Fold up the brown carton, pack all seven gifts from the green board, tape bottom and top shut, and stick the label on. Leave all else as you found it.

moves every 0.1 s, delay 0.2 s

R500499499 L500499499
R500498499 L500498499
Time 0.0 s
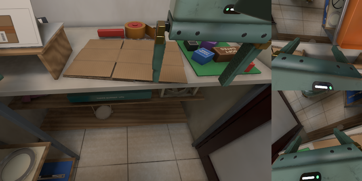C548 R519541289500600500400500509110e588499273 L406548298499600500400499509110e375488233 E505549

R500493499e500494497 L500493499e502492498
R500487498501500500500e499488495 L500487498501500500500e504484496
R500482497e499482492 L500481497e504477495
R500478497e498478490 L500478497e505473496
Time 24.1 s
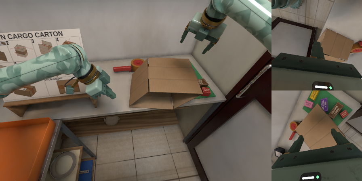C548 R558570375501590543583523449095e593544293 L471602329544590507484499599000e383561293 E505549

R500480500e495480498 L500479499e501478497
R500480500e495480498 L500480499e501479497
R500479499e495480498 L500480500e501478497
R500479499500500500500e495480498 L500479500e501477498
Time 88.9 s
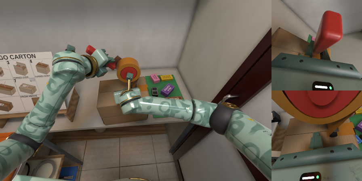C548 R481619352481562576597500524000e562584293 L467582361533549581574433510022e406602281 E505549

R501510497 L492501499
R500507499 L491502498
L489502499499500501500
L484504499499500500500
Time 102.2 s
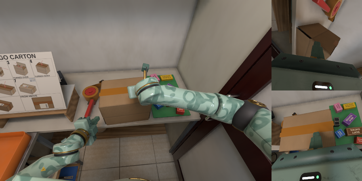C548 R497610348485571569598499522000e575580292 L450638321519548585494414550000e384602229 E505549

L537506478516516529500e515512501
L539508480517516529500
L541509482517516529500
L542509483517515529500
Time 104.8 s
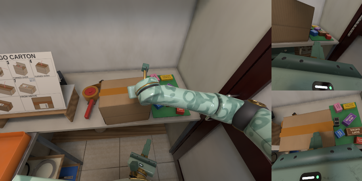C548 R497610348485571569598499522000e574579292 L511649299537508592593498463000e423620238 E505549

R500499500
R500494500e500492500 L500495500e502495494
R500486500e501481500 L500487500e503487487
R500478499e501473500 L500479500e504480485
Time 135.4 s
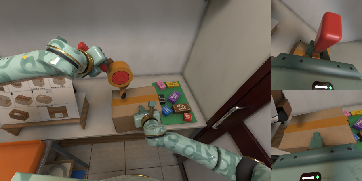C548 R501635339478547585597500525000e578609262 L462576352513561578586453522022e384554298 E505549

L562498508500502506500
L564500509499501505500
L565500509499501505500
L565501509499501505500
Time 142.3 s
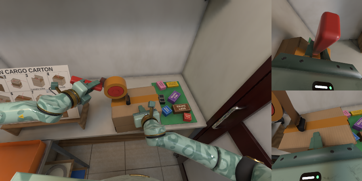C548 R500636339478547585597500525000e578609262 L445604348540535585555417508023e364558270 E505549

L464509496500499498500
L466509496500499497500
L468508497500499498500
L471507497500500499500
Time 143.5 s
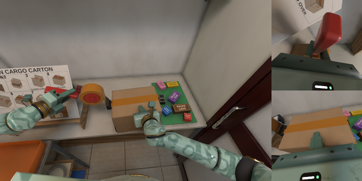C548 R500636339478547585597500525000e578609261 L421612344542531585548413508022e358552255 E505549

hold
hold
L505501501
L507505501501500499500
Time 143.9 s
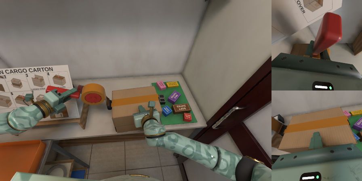C548 R501636339478547585597500525000e578609262 L421612345542532585549413508022e358552256 E505549

L509508501
L510510502500500499500
L510511502499500500500
L510510502500500500500e503506510
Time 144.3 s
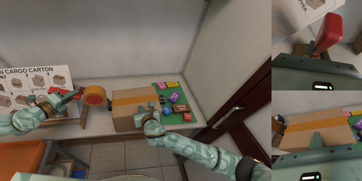C548 R501636339478547585597500525000e578609262 L423616345541532585552415508023e359555258 E505549

L508505501500500499500
hold
hold
hold
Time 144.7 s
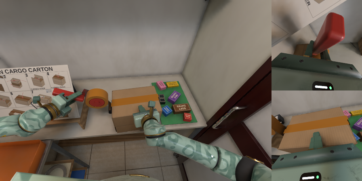C548 R500635339478547585597500525000e578609261 L424619345540534585554416508023e360556260 E505549

L512491502499500503500
L521483504498500510500
L526479505498501514500
L526480504498501514500
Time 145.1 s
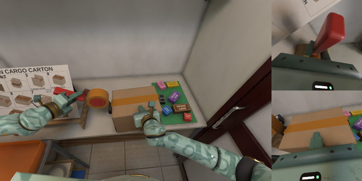C548 R501635339478547585597500525000e578609262 L427617345537537585559420510024e360556261 E505549

L525480504498501513500
L523480503498501512500
L516486502499501507500
hold
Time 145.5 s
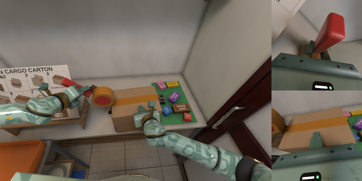C548 R500635339478547585597500525000e578609261 L437609347525550583578439513024e363555270 E505549

hold
hold
R502504499 L488496499501501494500
R503502499 L474494497502501491500
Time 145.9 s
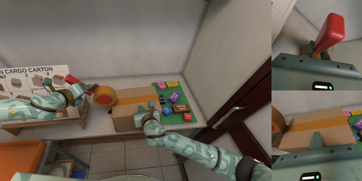C548 R501635339478547585597500525000e578609262 L438608347524551583580442513024e364555272 E505549

R503500498 L466491494502501491500
R502498498 L468488492501501493500
R502496499 L476478492501500495500
R502495499 L485468492501499496500
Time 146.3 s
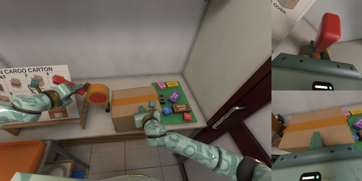C548 R501635338478548585597500525000e579609261 L426605345531547583573433510022e359549257 E505549

R503495498 L495461491500499497500
R502495498 L500463492499497495500
R501495498 L507483501494491488500
R501495499 L512507511489485480500
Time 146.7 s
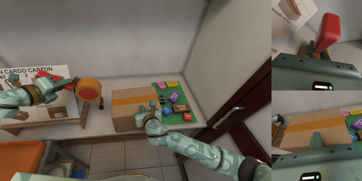C548 R502633338478549585597500525000e580608261 L422591341532546583570430512022e356543247 E505549

R503496500499500500500 L516524519486482475500
R503495501 L517531520485480473500
R503495500498500500500 L515534517484478472500
R503495500498500499500 L512534512485478472500
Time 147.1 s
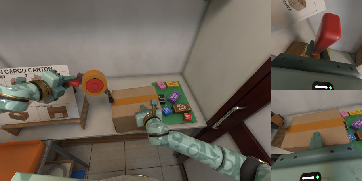C548 R503631337478549584597500525000e580608261 L428599348526551582538417540022e359549260 E505549

R504496500498500499500 L510535509486477473500e513517526
R503496500 L508536508486476473500
R503496500498500500500 L507535507487476474500
R503496500498501500500 L506535506487475474500
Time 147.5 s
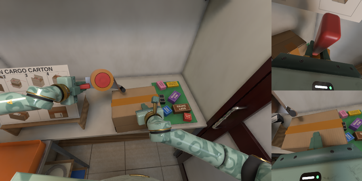C548 R504630338479552583597500525000e581607262 L432614353520559578488422562022e365557272 E505549

R503495501498501499500 L506535505488475474500
R503495501498500499500 L507536506489475474500
R505496502497500499500 L507539506489474474500
R506497503495501499500 L507542506490473475500
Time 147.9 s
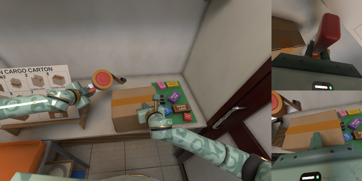C548 R505628338480554582597500524000e581607262 L434627355515566574445444562022e369564276 E505549

R506497504494501499500 L507547506491472476500e522530508
R505497504495501499500 L507552506492473478500e525532507
R506498504495501498500 L507558506492474479500e529536504
R506498503494501498500 L506562504493476481500e532538501
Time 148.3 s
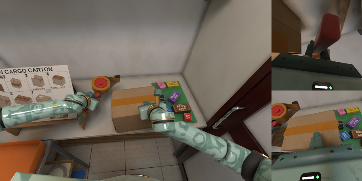C548 R507627340481560577597500523000e582605265 L437650359509574567407481533022e380579281 E505549

R506497503494500499500 L505559502496482487500e532534499
R505497503495500499500 L503553501499490493500e530529498
R506496504495501499500 L502541500500496497500e524521498
R505497503495501499500 L501530499501499499500e519515498
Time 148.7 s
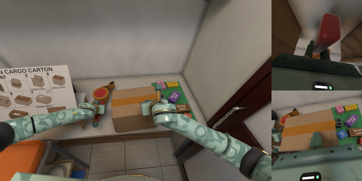C548 R510626342483567572597500523000e581604267 L439675361507578563400503507022e394593282 E505549

R503498502496500499500 L500514499e509508498
hold
hold
hold
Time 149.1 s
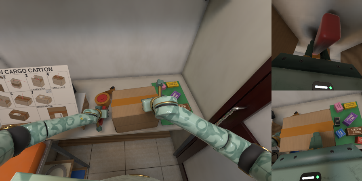C548 R511625343484571569598500522000e581603269 L440683361507578563400504506022e399597282 E505549

hold
L500499500502500501500
R501500498
hold
R500499498 L500497500
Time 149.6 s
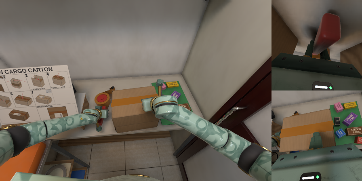C548 R511625343484571569598500522000e581603269 L439683360507577563400503507022e399597281 E505549

R500499499
hold
hold
L499499500
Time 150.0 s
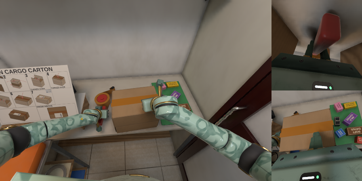C548 R511625342484571569598500522000e581603269 L440683360507577563400503507022e399597281 E505549

L498501500502500501500
L497502499501500502500
L497502499
L501498500501500500500
hold
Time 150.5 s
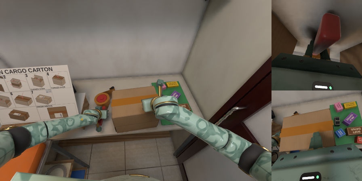C548 R511625342484571569598500522000e581603269 L439684361505577563400501507022e399598281 E505549

L501498500
hold
hold
hold
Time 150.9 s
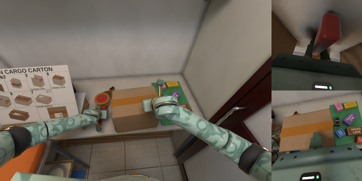C548 R511625342484571569598500522000e581603269 L439684361506577563400502507022e399598281 E505549

L500499500500500501510
L500499500500500501506
hold
hold
L500500499500500500527
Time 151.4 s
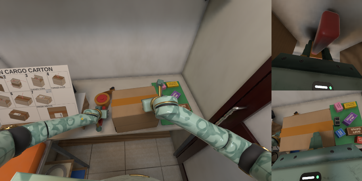C548 R511625342484571569598500522000e581603269 L439684361505578563400501507028e399598282 E505549

hold
hold
hold
L500495498
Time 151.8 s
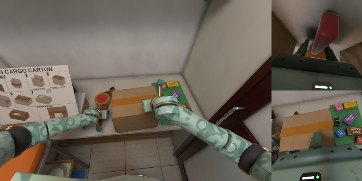C548 R511625342484571569598500522000e581603269 L439684361505578563400501507055e399598282 E505549

L499484491
L499474482501502501484
L500471475503507505500
L502473471505512510460
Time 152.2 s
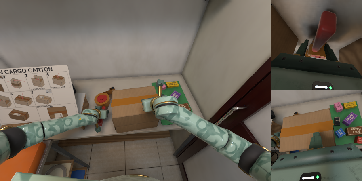C548 R511625342484571569598500522000e581603269 L439678357505577563400501508048e393596279 E505549

L505476467508519516500
L509478463510525520490e480490487
L511479463512528522500e483490489
L513479465512528523500e486491491
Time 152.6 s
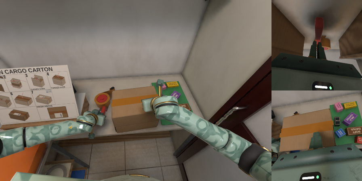C548 R511625342484571569597500522000e581603269 L440668343507572569407479531000e384591273 E505549

L515479466512527524500
L517479468512526525500
L518479470513524526500
L520479472514523526500
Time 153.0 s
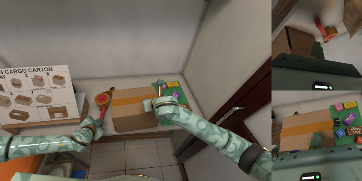C548 R511625342484571569598500522000e581603269 L446659330513563577438445556000e379589270 E505549

L522479474515523526500
L523479476515523527500e506505504
L525481477515522527500e510507506
L527485479516520528500e514511506
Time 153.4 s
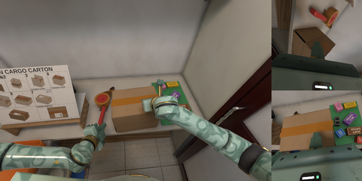C548 R511625342484571569598500522000e581603269 L455650319518552584483418555000e380590269 E505549

L529490480516518528500e520516506
L531495481516517528500e524519507
L533499482517517529500e528520507
L535501484517516529500e532519507
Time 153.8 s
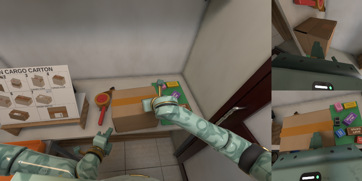C548 R511625342484571569598500522000e581603269 L467645310523540588532411532000e388596272 E505549

L536502485517515529500e536519507
L538503487518514529500e538518507
L539504488518512530500e542518506
L535504491516509526500
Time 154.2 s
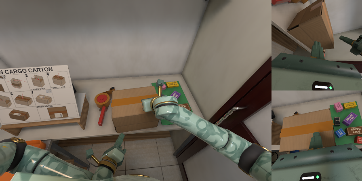C548 R511625342484571569598500522000e581603269 L482646304529528592571429499000e402604275 E505549

L521502495510505516500
L507500498503502505500
hold
hold
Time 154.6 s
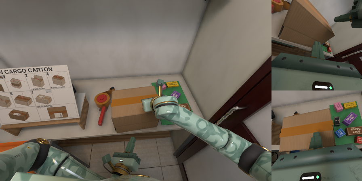C548 R511625342484571569598500522000e581603269 L491647301531521593585450483000e413608275 E505549

L516502498507504512500
L534504496515507524500
L546504495520509529500
L545503496519509528500e548502505
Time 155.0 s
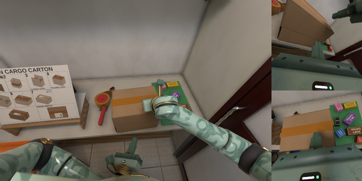C548 R511625342484571569598500522000e581603269 L498648300532516593591467474000e420610276 E505549

L529502498512505518500
L510500500504502507500
hold
hold
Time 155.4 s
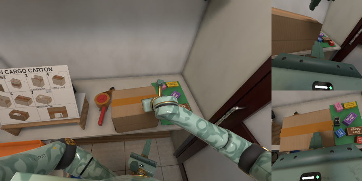C548 R511625342484571569598500522000e581603269 L510649300536508593593497464000e433611277 E505549

B500501501
B503508507
B508521519
B513536533
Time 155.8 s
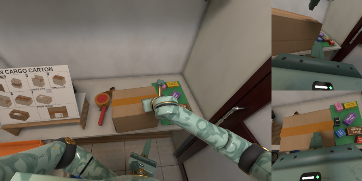C548 R511625343484571569598501522000e580603270 L510649300537508593593498463000e432610278 E505549

L495501502 B516547544
B518554549
B517553548
B516548544
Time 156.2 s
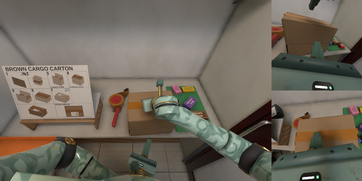C548 R511625342484571569597500522000e585603266 L510649300537508593593497463000e437610276 E505549

B513538535
B509524522
hold
hold
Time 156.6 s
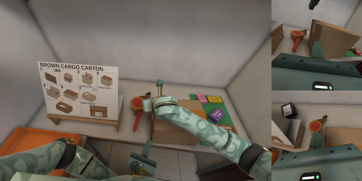C548 R512625342485571569598500522000e583603269 L511649299537508592593497463000e435610276 E505549

hold
hold
hold
hold
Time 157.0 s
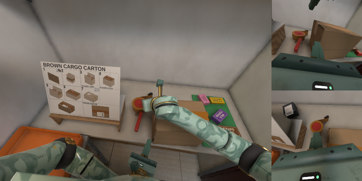C548 R511625342484571569598500522000e580603270 L510649300537508593593497463000e432610277 E505549

hold
hold
hold
hold
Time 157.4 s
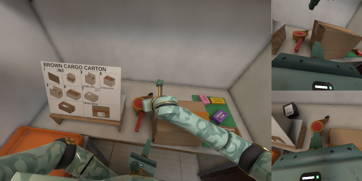C548 R511625342484571569598500522000e581603270 L510649300537508593593497463000e433610277 E505549

R523500488505500501500 L500500503
R548500476509500503500 L501500506
R561500469511500503500 L502499507
R561499470511500503500 L501499507
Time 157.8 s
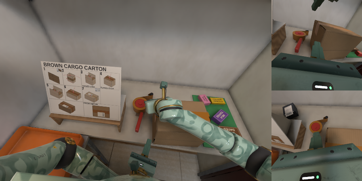C548 R521625338483566573598500522000e592601262 L511649301537508593593497463000e434610277 E505549

R558500472512501503500 L499500508
R557500472512501503500 L499500508
R559499471512501503500 L500499508
R561498470512500503500 L501499508
